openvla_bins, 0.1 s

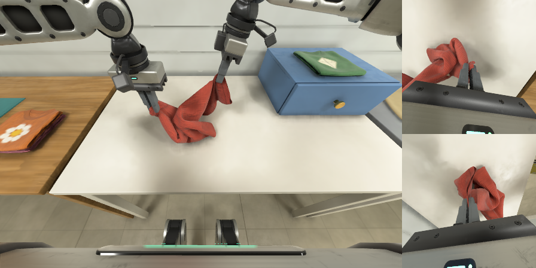R 60 -179 426, -23 59 77, -5 79 -62, 2. L -137 -77 388, 5 59 81, -99 -6 11, 5. Base. Head 0 52. Camera 1215, 0 -62 -78

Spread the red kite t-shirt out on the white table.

134 125 116 128 129 131 1 127 119 119 131 135 132 10 128 128 128 128 128
